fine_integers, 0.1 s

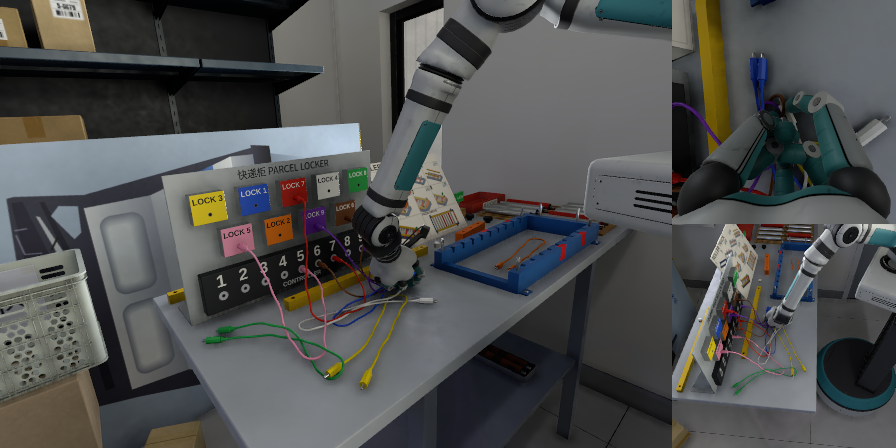R 518 314 12, 46 -43 -78, -58 52 -63, 24, tips 0 16 122, 16 -6 145, -15 -20 76, 12 -15 99, -13 -5 145. Base. Camera -194 640 386, 94 -23 -27, -25 -97 -7
51782,31417,1234,-11137,24976,-8886,2415,0,1633,12191,1613,-581,14513,-1467,-2010,7647,1195,-1479,9867,-1293,-451,14508,0,0,0

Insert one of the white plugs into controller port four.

52217,31761,1259,-12099,24301,-8643,3121,0,2729,10509,2862,319,14818,-1268,-1703,9225,1259,-1745,9345,-1425,-442,14584,-1,-3,-1
